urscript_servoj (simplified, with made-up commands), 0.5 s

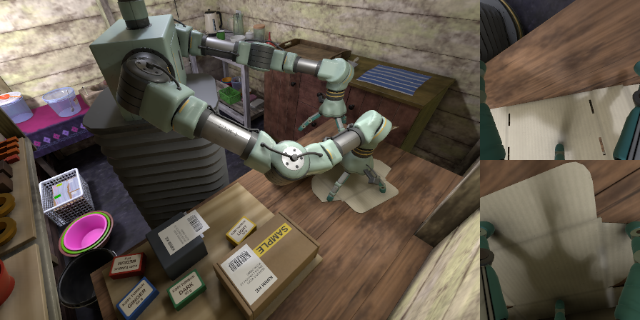R joints 59 27 -52 60 93 -114 -89, 606 -274 821, 0 1 -100, -86 50 0, 142, tips 0 -103 133, 89 52 133, -89 51 133. L joints 75 -10 -74 30 103 -98 -79, 622 -60 875, 0 -14 -99, 84 53 -8, 142, tips 0 109 127, 95 -55 129, -94 -55 129. Torso joints 395. Base. Camera 203 -729 1435, 6 73 -68, 99 -15 -6
right: servoj([1.0234, 0.4682, -0.9146, 1.0518, 1.6246, -1.9913, -1.5552])
right: rq_move(0)
right: set_thumb([0.000, -0.103, 0.133])
right: set_index([0.089, 0.052, 0.133])
right: set_middle([-0.089, 0.051, 0.133])
left: servoj([1.3164, -0.1699, -1.2834, 0.5305, 1.7984, -1.7149, -1.3851])
left: rq_move(0)
left: set_thumb([0.000, 0.109, 0.127])
left: set_index([0.095, -0.055, 0.129])
left: set_middle([-0.094, -0.055, 0.129])
set_torso([0.395])
set_base([0.000, 0.000, 0.0000])

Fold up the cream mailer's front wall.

right: servoj([1.0175, 0.4623, -0.9181, 1.0425, 1.6098, -1.9807, -1.5618])
right: set_thumb([0.000, -0.102, 0.133])
right: set_index([0.088, 0.050, 0.134])
right: set_middle([-0.089, 0.050, 0.133])
left: servoj([1.3270, 0.1487, -1.3139, 1.0819, 1.9261, -1.8488, -1.0946])
left: set_index([0.096, -0.055, 0.129])
left: set_middle([-0.098, -0.056, 0.125])
set_base([0.000, 0.000, -0.0002])
